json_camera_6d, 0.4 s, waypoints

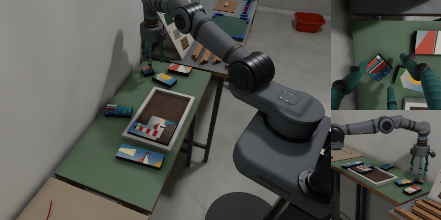R -64 -234 1205, -2 69 73, 93 -26 27, 81. Base. Camera 756, -1 -70 -71
{"arm": {"position": [-0.064, -0.234, 1.205], "rotation": [-0.371, -0.679, 0.633, 0.928, -0.257, 0.269], "gripper": 0.081}, "base": [0.000, 0.000, 0.000]}

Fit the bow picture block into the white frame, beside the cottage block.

{"arm": {"position": [-0.069, -0.217, 1.230], "rotation": [-0.370, -0.692, 0.620, 0.929, -0.258, 0.266], "gripper": 0.081}, "base": [0.000, 0.000, 0.000]}
